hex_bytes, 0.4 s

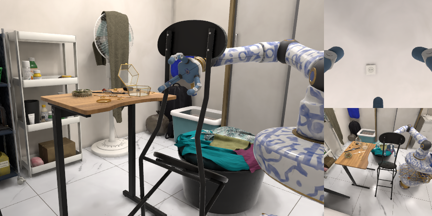R 41 75 768, -55 28 -79, 63 -49 -61, 110, tips 0 -63 146, 54 32 147, -55 32 147. Base. Camera 875, 0 21 98, 100 -2 0

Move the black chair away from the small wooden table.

80080080080080080037C800800800800800800800800800800800800
